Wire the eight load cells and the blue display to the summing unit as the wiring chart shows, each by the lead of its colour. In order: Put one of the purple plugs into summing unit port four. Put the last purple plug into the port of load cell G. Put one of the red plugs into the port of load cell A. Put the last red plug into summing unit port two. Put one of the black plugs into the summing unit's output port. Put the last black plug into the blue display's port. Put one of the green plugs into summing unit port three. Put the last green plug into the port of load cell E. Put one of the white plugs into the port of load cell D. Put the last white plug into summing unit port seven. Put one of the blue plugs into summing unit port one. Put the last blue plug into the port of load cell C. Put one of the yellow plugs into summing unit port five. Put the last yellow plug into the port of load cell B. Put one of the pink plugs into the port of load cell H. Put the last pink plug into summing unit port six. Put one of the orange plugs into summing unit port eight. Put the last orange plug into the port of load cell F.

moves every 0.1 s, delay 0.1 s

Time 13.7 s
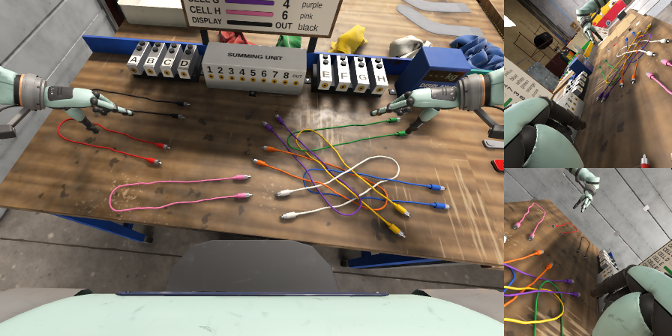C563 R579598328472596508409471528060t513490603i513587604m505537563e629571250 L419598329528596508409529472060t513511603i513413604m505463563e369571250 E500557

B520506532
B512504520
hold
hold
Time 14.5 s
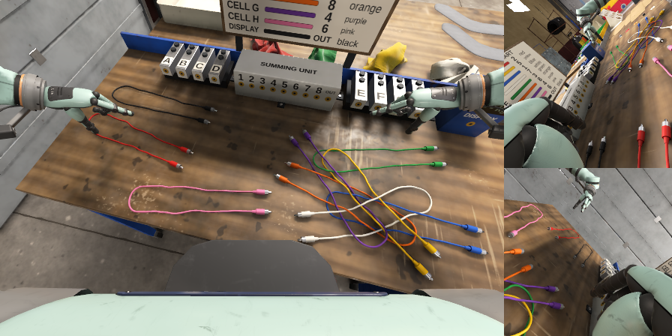C563 R579597329472595509409470528060t513490603i513587604m505537563e629571252 L419597329528596509409529472060t513511603i513413604m505463563e369571252 E500557

hold
hold
R499499499500499500500i500499500
R490503504500495498500t500506501i500494501
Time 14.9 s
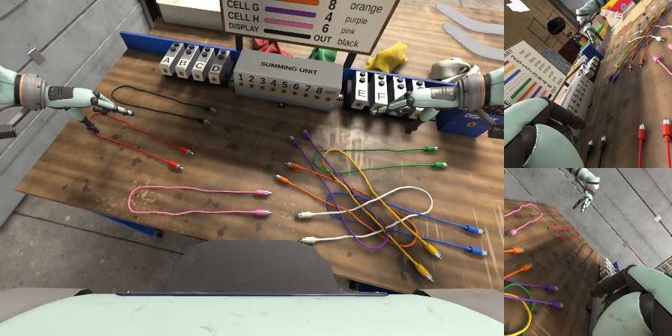C563 R579598329472596508409470528060t513490603i513587604m505537563e629571251 L419598329528596508409529472060t513511603i513413604m505463563e369571251 E500557

R480508509499490495500t500509500i500489494
R469513515499484493500t500511495i500490490
R461516519499479491500t500513489i500493489
R457517520500478490500t500512487i500493489
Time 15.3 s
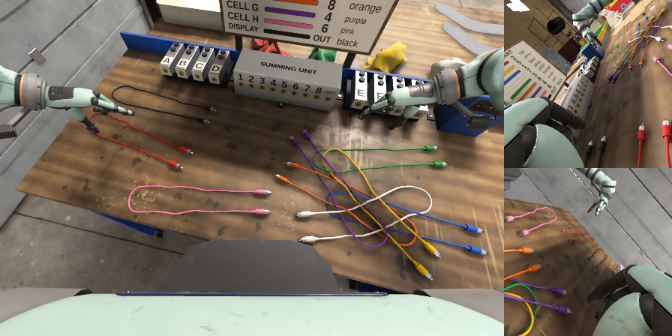C563 R571602333477597503404477514045t513498604i513574602m505537563e624574262 L419598329528596508409529472060t513511603i513413604m505463563e369571252 E500557

R456517519501478490500t500511490i501490494
R457517518502478490500t501511495i501489496
R461516517503479491500t501510498i501491499
R469512513503484493500t501505500
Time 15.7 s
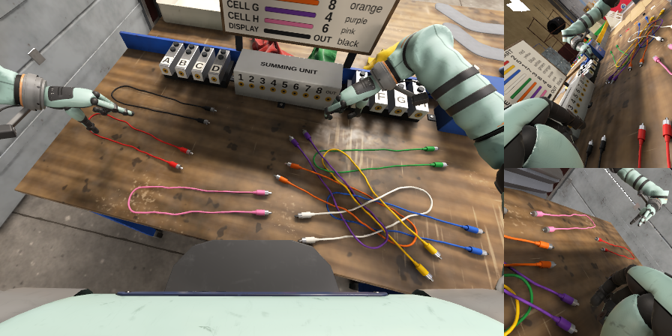C563 R553610342492600498402491481026t513512591i513564592m505537563e608576284 L419598329528596508409529472060t513511603i513413604m505463563e369571251 E500557

R479508509502489495500t500502500i500496500
R490503504502494497500i500498500
hold
Rt500503500
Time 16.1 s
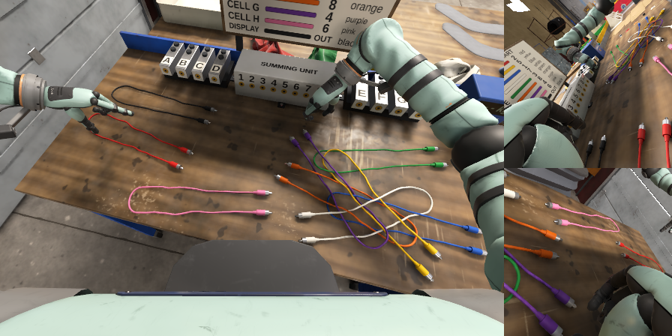C563 R543615346500600499407500462018t514518591i514558592m505537562e597576294 L419598329528596508409529472060t513511603i513413604m505463563e370571251 E500557

Rt500503499i501496499
Rt500502500i500499500
Rt500502499i500497499
R500501498t500501500i499501500
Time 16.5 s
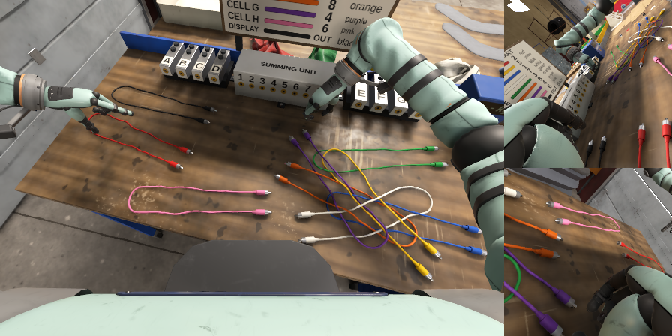C563 R543615346500600500407500463014t514520590i515556591m505537562e597576294 L419598329528596508409529472060t513511603i513413604m505463563e369571251 E500557

R499509495i500501500
R497518492
R495525491
R496527491500499500500
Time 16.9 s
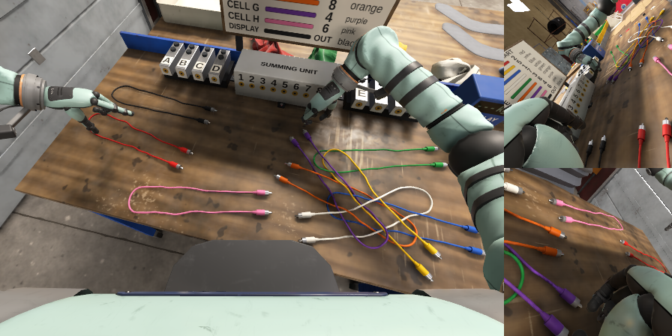C563 R542619345500600500407500463013t514521590i514557591m505537562e597579293 L419598329528596508409530472060t513511603i513413604m505463563e370571251 E500557

R497522493
R498517496
R500514498
R501512498
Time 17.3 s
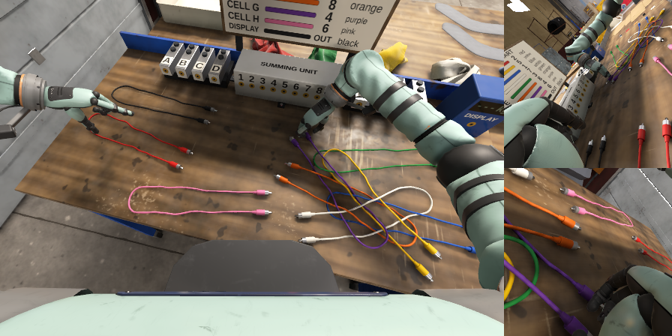C563 R540630342500600500408500462013t514521590i514557591m505537562e595584290 L419598329528596508409529472060t513511603i513413604m505463563e370571251 E500557

R501507499
hold
hold
Rt501503500i500498500
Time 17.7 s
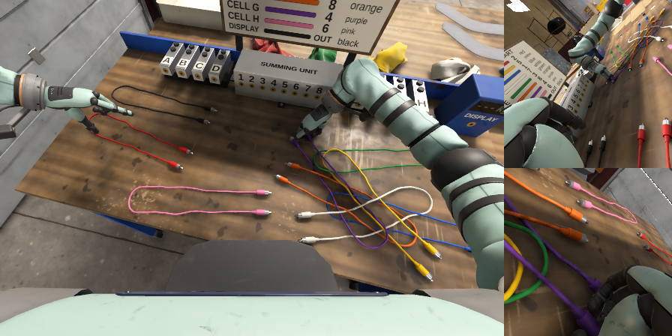C563 R541634342500600500408500462013t514521590i514557591m505537562e594586290 L419598329528596508409529472060t513511603i513413604m505463563e370571251 E500557

Rt501505500i500495500
hold
Ri500495500
Rt500502500i501495500
Ri501495500
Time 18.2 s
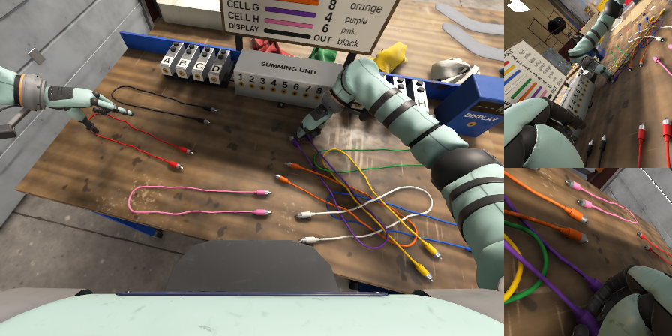C563 R541634342500600500408500462006t515526590i515552592m505537562e594586290 L419598329528596508409529472060t513511603i513413604m505463563e370571251 E500557

Rt500502500i501495500
Rt500501498i500497498
Rt501510495i502490494m500500498
Rt502517490i503484489m500500497
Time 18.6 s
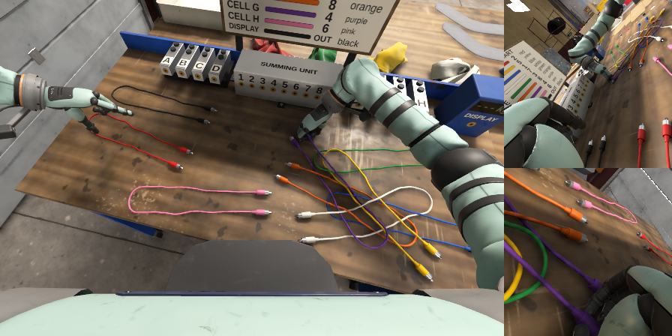C563 R541634342500600500408500462004t514526590i515549592m505537562e594586290 L419598329528596508409529472060t513511603i513413604m505463563e370571251 E500557

Rt503519489i504484488
Rt503520489i503482488m500500497
Rt503519490
Rm500500497
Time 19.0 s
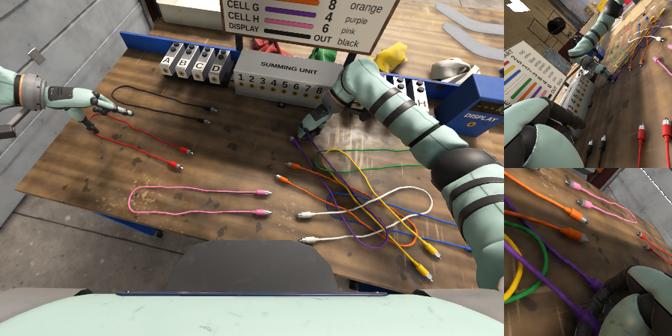C563 R541634342500600500408500462001t515529589i515548591m505537559e594586290 L419598329528596508409529472060t513511603i513413604m505463563e370571251 E500557

hold
Rt502514493i503486491
Rt501505498i501495498m500500501
Rt500499500i500501500
Rt500499500
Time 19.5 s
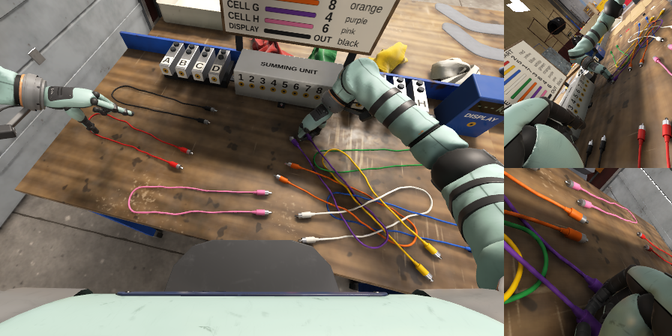C563 R541634342500600500408500462002t514528589i515548591m505537557e594586290 L419598329528596508409529472060t513511603i513413604m505463563e370571251 E500557

Rt500498499i500501499
Rt500498500i500501499
Rt500494500i499506499m500500501
Rt500492502i499508500m500500503
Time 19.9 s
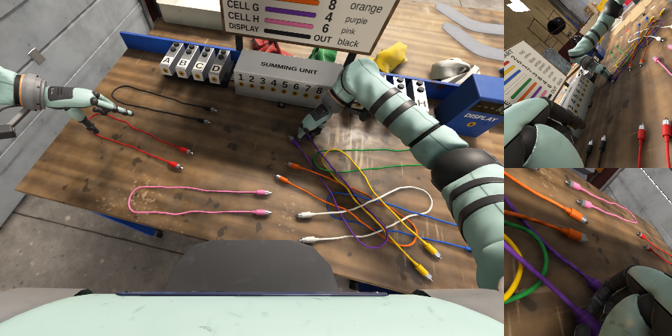C563 R541634342500600500408500462005t514526589i515551591m505537558e594586290 L419598329528596508409529472060t513511603i513413604m505463563e370571251 E500557

Rt500495501
Rt500499501i499503501m500500503
hold
R501497498m500500502
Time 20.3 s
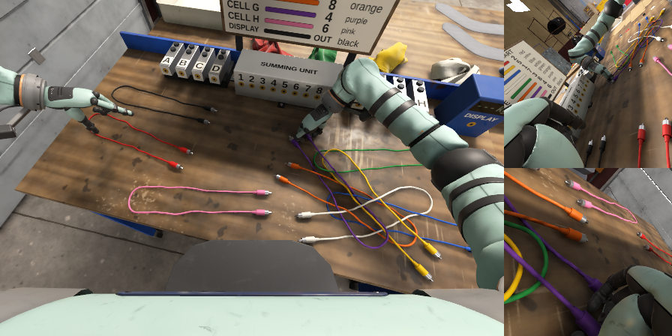C563 R541634342500600500408500462015t514520590i514558591m505537561e594586290 L419598329528596508409529472060t513511603i513413604m505463563e370571251 E500557

Rt500503500i500497500
Rt501505500i501494500
R500498499
Ri501494500
